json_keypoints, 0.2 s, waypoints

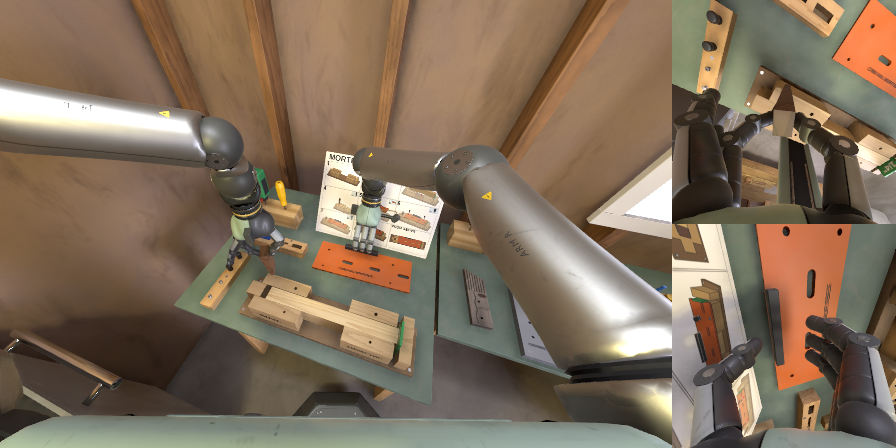R 611 -90 915, -28 7 -96, -92 25 29, 50, tips 0 -35 144, 23 33 147, 0 33 147, -23 33 147. L 474 191 1046, 0 0 -100, 11 -99 0, 15, tips 0 17 144, 23 -77 146, 0 -16 146, -23 -82 144. Base. Camera 136 2 1523, 68 1 -74, 1 -100 0
{"right": {"points": [644.7, -97.9, 1029.6, 643.4, -98.3, 904.6, 578.7, -80.8, 924.9], "thumb": [0.0, -34.6, 144.4], "index": [23.0, 33.0, 146.6], "middle": [0.0, 33.1, 146.6], "ring": [-23.0, 32.9, 146.7]}, "left": {"points": [473.9, 190.4, 1166.4, 476.3, 173.6, 1046.4, 472.5, 208.3, 1046.5], "thumb": [0.0, 16.9, 144.3], "index": [23.0, -77.5, 145.5], "middle": [0.0, -15.7, 146.0], "ring": [-23.0, -81.7, 143.8]}, "base": [0.0, 0.0, 0.000]}

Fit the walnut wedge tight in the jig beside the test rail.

{"right": {"points": [644.5, -97.9, 1029.6, 643.4, -98.3, 904.5, 578.3, -80.7, 924.9], "thumb": [0.0, -34.9, 144.4], "index": [23.0, 33.5, 146.6], "ring": [-23.0, 33.8, 146.7]}, "left": {"points": [453.3, 197.9, 1165.9, 452.7, 187.3, 1046.0, 453.5, 207.5, 1045.9], "thumb": [0.0, -9.1, 130.9], "index": [23.0, -77.4, 145.6], "middle": [0.0, 23.0, 122.4], "ring": [-23.0, -82.1, 143.6]}, "base": [0.1, 0.0, 0.000]}
